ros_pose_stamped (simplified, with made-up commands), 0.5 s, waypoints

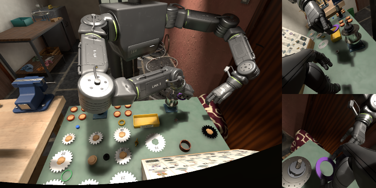R 367 63 951, -18 10 -98, 47 88 0, 31, tips 13 10 92, 13 69 92, 5 38 54, -8 35 48, -18 35 44. L 469 185 931, -13 3 -99, 17 99 0, 43, tips 13 -12 105, 20 -67 106, 5 -67 106, -8 -34 56, -18 -33 50. Base. Camera 637 -395 1404, -60 44 -66, 59 80 0
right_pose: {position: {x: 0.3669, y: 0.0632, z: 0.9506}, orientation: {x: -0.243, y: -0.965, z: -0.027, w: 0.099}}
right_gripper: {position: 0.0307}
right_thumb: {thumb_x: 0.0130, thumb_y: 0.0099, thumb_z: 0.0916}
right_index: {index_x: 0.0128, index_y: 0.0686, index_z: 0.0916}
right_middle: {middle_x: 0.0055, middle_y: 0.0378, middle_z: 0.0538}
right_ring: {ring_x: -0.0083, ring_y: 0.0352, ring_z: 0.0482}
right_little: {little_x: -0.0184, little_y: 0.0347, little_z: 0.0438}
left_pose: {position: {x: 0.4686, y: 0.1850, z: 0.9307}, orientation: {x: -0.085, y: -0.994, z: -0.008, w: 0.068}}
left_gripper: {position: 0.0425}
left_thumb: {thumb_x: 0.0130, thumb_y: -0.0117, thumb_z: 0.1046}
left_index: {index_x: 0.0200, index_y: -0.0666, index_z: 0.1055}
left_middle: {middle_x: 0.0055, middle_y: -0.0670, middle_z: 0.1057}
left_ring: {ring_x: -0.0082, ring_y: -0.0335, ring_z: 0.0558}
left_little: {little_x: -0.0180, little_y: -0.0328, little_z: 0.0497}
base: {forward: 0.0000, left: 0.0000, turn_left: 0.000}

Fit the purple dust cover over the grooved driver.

right_pose: {position: {x: 0.3080, y: 0.0748, z: 0.9532}, orientation: {x: -0.133, y: -0.986, z: -0.014, w: 0.102}}
right_gripper: {position: 0.0155}
right_thumb: {thumb_x: 0.0123, thumb_y: 0.0140, thumb_z: 0.0913}
right_index: {index_x: 0.0132, index_y: 0.0645, index_z: 0.0907}
right_middle: {middle_x: 0.0055, middle_y: 0.0378, middle_z: 0.0537}
right_ring: {ring_x: -0.0084, ring_y: 0.0350, ring_z: 0.0483}
right_little: {little_x: -0.0181, little_y: 0.0344, little_z: 0.0438}
left_pose: {position: {x: 0.4686, y: 0.1849, z: 0.9307}, orientation: {x: -0.085, y: -0.994, z: -0.008, w: 0.067}}
left_gripper: {position: 0.0427}
left_thumb: {thumb_x: 0.0131, thumb_y: -0.0122, thumb_z: 0.1045}
left_index: {index_x: 0.0200, index_y: -0.0668, index_z: 0.1055}
left_middle: {middle_x: 0.0055, middle_y: -0.0671, middle_z: 0.1057}
left_ring: {ring_x: -0.0082, ring_y: -0.0334, ring_z: 0.0557}
left_little: {little_x: -0.0177, little_y: -0.0328, little_z: 0.0496}
base: {forward: 0.0001, left: 0.0000, turn_left: 0.000}
